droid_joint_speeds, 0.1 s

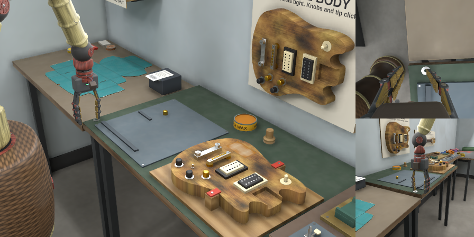R joints -42 36 21 99 3 26 -59, 432 372 847, -4 -1 -100, 99 15 -4, 70. Torso joints 290. Base. Camera 60 -1233 1695, 38 79 -47, 90 -44 -2

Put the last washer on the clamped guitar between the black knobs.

[0.01, 0.05, 0.02, -0.03, 0.00, -0.03, -0.01, 0.47, 0.000, 0.000, 0.000, 0.00]
